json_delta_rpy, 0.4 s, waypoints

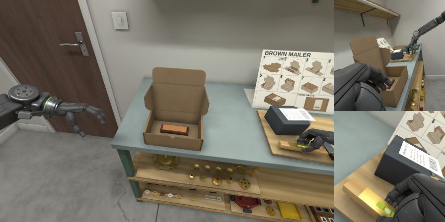R 550 -470 50, -8 23 -97, 100 -1 -9, 18, tips 14 24 104, 17 55 105, 4 55 105, -10 53 103, -23 53 91. L 443 301 172, -26 -56 -79, -58 74 -33, 61, tips 12 -3 105, 18 -76 105, 3 -76 105, -10 -77 102, -23 -78 91. Base. Head 7 42. Camera 137 10 554, 74 10 -67, 13 -99 0

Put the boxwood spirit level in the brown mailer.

{"right": {"position": {"x": 0.4, "y": 18.9, "z": 81.5}, "grip": 0.04, "thumb": {"thumb_x": -1.0, "thumb_y": 24.0, "thumb_z": -10.0}, "index": {"index_x": 0.2, "index_y": -15.0, "index_z": -5.0}, "middle": {"middle_x": 0.3, "middle_y": -6.2, "middle_z": -2.3}, "ring": {"ring_x": 0.5, "ring_y": -4.3, "ring_z": -1.3}, "little": {"little_x": 0.0, "little_y": -0.2, "little_z": 0.0}}, "left": {"position": {"x": -0.4, "y": 0.3, "z": 0.1}, "rotation": {"roll": -0.1, "pitch": 0.0, "yaw": 0.0}, "grip": 0.76, "thumb": {"thumb_x": 0.1, "thumb_y": 0.3, "thumb_z": 0.0}, "index": {"index_x": 0.0, "index_y": -0.2, "index_z": 0.0}, "middle": {"middle_x": 0.0, "middle_y": -0.2, "middle_z": 0.0}, "ring": {"ring_x": 0.0, "ring_y": -0.2, "ring_z": 0.0}, "little": {"little_x": 0.0, "little_y": -0.1, "little_z": 0.0}}}
